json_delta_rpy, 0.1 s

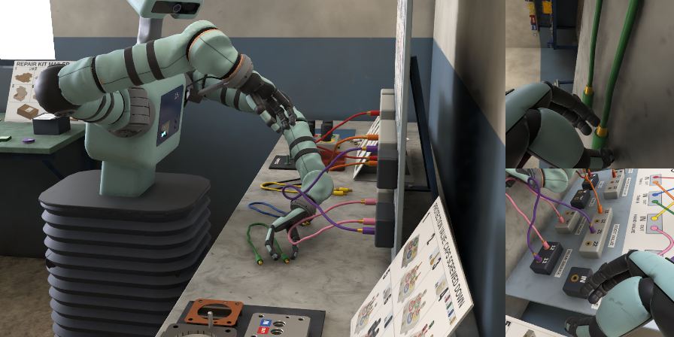R 479 -460 386, 58 -20 -79, 33 94 0, 27, tips 13 20 104, 18 59 105, 3 59 105. L 441 -198 13, 17 -63 -75, 91 39 -12, 26, tips 12 -20 104, 18 -59 105, 4 -59 105. Base. Camera 673 -1674 659, -19 94 -28, 98 20 -2

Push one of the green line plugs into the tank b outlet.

{"left": {"grip": 0.23, "thumb": {"thumb_x": -0.1, "thumb_y": -1.6, "thumb_z": 0.1}, "index": {"index_x": 0.0, "index_y": 1.5, "index_z": 0.0}, "middle": {"middle_x": 0.0, "middle_y": 1.0, "middle_z": 0.0}}}
